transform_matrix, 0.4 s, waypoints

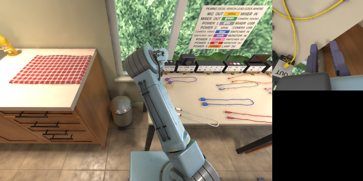R 630 46 884, -1 0 -100, -85 53 1, 22. Base. Head 0 49. Camera 18 184 1468, 66 0 -75, 0 -100 0
matrix: -0.527 -0.850 -0.009 0.630 -0.850 0.527 -0.002 0.046 0.006 0.006 -1.000 0.884; gripper: 0.022
base: 0.000 0.000 0.000
head: 0.001 0.852

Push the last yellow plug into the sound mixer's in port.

matrix: -0.906 -0.396 -0.147 0.600 -0.392 0.918 -0.058 0.043 0.158 0.005 -0.987 0.881
head: -0.001 0.851
